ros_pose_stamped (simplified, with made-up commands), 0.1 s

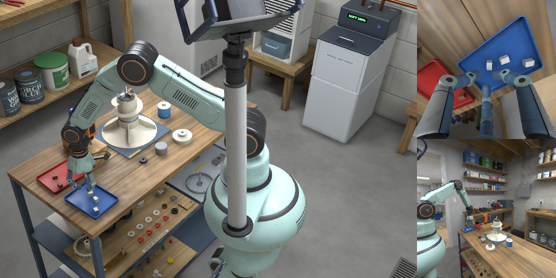R 518 132 835, 1 0 -100, -22 98 0, 24, tips 0 -20 146, 17 10 146, -17 10 146. Base. Camera -331 1098 2045, 29 -72 -63, -92 -40 3
pose: {position: {x: 0.5179, y: 0.1322, z: 0.8352}, orientation: {x: -0.109, y: 0.994, z: -0.001, w: 0.004}}
gripper: {position: 0.0239}
thumb: {thumb_x: 0.0000, thumb_y: -0.0203, thumb_z: 0.1465}
index: {index_x: 0.0173, index_y: 0.0102, index_z: 0.1464}
middle: {middle_x: -0.0170, middle_y: 0.0096, middle_z: 0.1463}
base: {forward: 0.0000, left: 0.0000, turn_left: 0.000}

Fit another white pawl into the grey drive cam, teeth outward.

pose: {position: {x: 0.5114, y: 0.1328, z: 0.8252}, orientation: {x: -0.109, y: 0.994, z: 0.000, w: 0.000}}
gripper: {position: 0.0241}
thumb: {thumb_x: 0.0000, thumb_y: -0.0210, thumb_z: 0.1466}
index: {index_x: 0.0173, index_y: 0.0103, index_z: 0.1463}
middle: {middle_x: -0.0167, middle_y: 0.0098, middle_z: 0.1465}
base: {forward: 0.0000, left: 0.0001, turn_left: 0.000}
